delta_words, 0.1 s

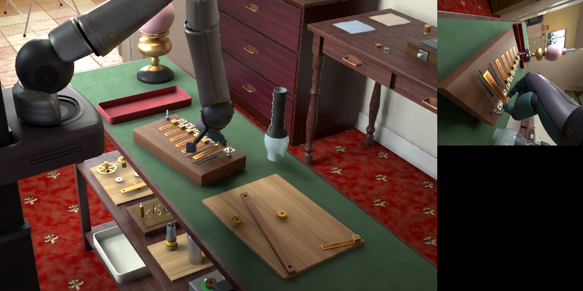R 20 857 1469, 45 80 39, -66 1 75, 3, tips 15 34 123, 16 60 125, 6 45 62, -10 43 56, -22 42 51. Base. Camera 940, 1 51 86, 100 -2 0

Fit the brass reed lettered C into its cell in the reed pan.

R right 1 down 2 tipleft 1 close 3t502515495i503485495m500499500r500499500l500500500 B500500500
